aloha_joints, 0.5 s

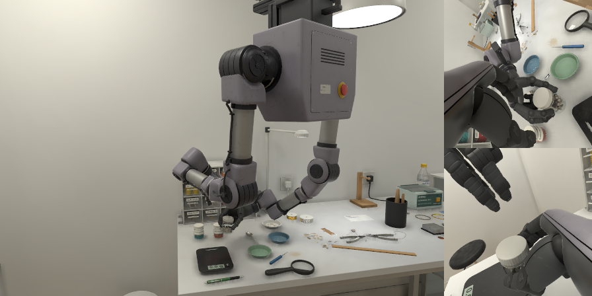R joints -3 -5 55 -99 60 122, 349 35 861, -29 81 -50, 91 39 11, 38, tips 13 19 125, 23 70 125, 5 73 126, -12 43 56, -28 40 51. L joints 1 -1 97 -142 99 66, 375 60 960, 25 -9 -96, 41 91 2, 57, tips 15 -11 124, 24 -83 126, 5 -82 125, -11 -40 66, -27 -38 60. Torso joints 623. Base. Camera -511 743 1332, 77 -62 -13, -63 -78 -3
[0.021, -0.022, 1.691, -2.483, 1.729, 1.153, 0.59, 0.015, -0.011, 0.124, 0.024, -0.083, 0.126, 0.005, -0.082, 0.125, -0.011, -0.040, 0.066, -0.027, -0.038, 0.060, -0.052, -0.087, 0.954, -1.720, 1.041, 2.132, 0.40, 0.013, 0.019, 0.125, 0.023, 0.070, 0.125, 0.005, 0.073, 0.126, -0.012, 0.043, 0.056, -0.028, 0.040, 0.051, 0.623, 0.000, 0.000, 0.000]

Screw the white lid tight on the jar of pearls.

[-0.035, 0.104, 1.744, -2.207, 1.411, 0.979, 0.59, 0.015, -0.011, 0.124, 0.024, -0.083, 0.126, 0.005, -0.082, 0.125, -0.011, -0.040, 0.066, -0.027, -0.038, 0.059, -0.313, -0.105, 1.235, -1.172, 0.605, 1.974, 0.24, 0.018, 0.056, 0.112, 0.021, 0.052, 0.120, 0.005, 0.054, 0.119, -0.012, 0.043, 0.056, -0.028, 0.040, 0.051, 0.623, 0.000, 0.000, 0.000]
